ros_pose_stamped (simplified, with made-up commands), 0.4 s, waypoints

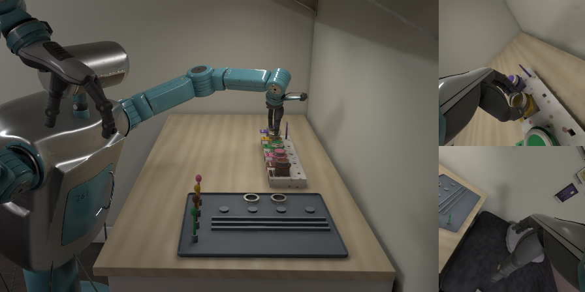R 444 -314 360, 0 0 -100, 100 0 0, 96, tips 15 -12 123, 21 106 124, 4 106 125. L 596 546 96, 1 0 -100, 39 -92 1, 39, tips 15 -20 124, 24 -74 125, 6 -74 125. Base. Camera 880 -840 566, -32 88 -36, 94 34 0
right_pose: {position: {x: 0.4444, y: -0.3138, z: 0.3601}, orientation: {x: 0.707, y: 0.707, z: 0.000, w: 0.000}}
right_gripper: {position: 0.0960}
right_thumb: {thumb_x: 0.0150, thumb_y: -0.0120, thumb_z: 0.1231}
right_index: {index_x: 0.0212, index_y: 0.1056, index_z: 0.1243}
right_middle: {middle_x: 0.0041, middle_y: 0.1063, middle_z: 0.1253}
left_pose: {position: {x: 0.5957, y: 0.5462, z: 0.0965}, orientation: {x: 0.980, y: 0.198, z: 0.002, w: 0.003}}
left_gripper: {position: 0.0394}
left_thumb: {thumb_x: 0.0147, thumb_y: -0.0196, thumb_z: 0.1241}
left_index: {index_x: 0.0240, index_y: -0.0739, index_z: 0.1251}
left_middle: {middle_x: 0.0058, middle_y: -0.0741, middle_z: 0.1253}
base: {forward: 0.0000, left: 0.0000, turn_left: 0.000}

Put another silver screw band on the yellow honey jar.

right_pose: {position: {x: 0.4445, y: -0.3138, z: 0.3600}, orientation: {x: 0.707, y: 0.707, z: 0.000, w: 0.000}}
left_pose: {position: {x: 0.5960, y: 0.5446, z: 0.0924}, orientation: {x: 0.980, y: 0.198, z: 0.001, w: -0.001}}
left_gripper: {position: 0.0249}
left_thumb: {thumb_x: 0.0161, thumb_y: -0.0386, thumb_z: 0.1200}
left_index: {index_x: 0.0227, index_y: -0.0637, index_z: 0.1233}
left_middle: {middle_x: 0.0055, middle_y: -0.0640, middle_z: 0.1219}
base: {forward: 0.0000, left: -0.0001, turn_left: 0.000}
